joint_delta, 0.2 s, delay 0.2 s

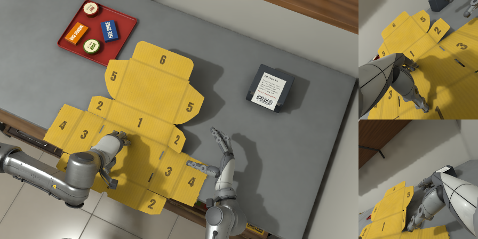R joints 12 46 -9 93 108 -24 7, 687 -332 83, 35 89 -30, 93 -28 26, 104, tips 9 -10 133, 25 113 135, 6 112 136, -11 113 131. L joints 50 12 -71 102 15 -98 86, 564 -97 21, -2 1 -100, -100 0 2, 104, tips 9 10 133, 25 -113 135, 7 -112 136, -11 -113 131. Torso joints 749. Base. Camera 327 -431 1253, 33 16 -93, 42 -91 -1

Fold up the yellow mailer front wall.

R321460589654501571411499t500500500i500499500m500499500r500500500 L543510538506638476499500t500500500i500500500m500501499 B500500500
